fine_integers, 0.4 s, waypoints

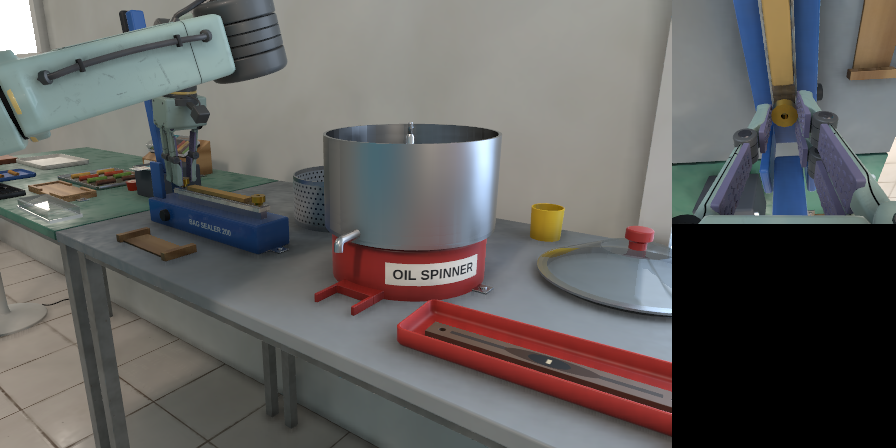R 699 267 863, 1 12 -99, -100 8 0, 22. Base. Camera 146 -601 1048, 73 63 -29, 65 -76 -2
69856,26714,86299,-20682,22422,1185,2214,0,0,0

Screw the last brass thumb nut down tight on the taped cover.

69702,26716,86391,-10937,28269,640,37,2,-1,-1
